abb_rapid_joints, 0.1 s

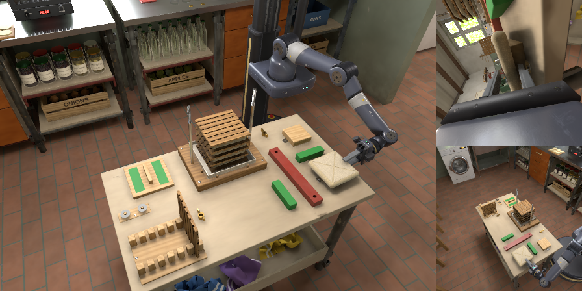R joints -11 91 23 -74 91 26, 718 -92 47, 5 -97 -24, -1 24 -97, 40. Torso joints 413. Base. Camera 1337 -981 1055, -65 30 -70, 41 91 1
MoveAbsJ [-10.9,91.4,23.5,-74.3,91.1,26.0], vmax, fine, tool0;
g_MoveTo 39.6;
Set_torso [412.7];
Set_base [0.0,0.0,0.0];

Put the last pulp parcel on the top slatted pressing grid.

MoveAbsJ [-10.9,91.3,23.7,-74.3,91.1,26.1], vmax, fine, tool0;
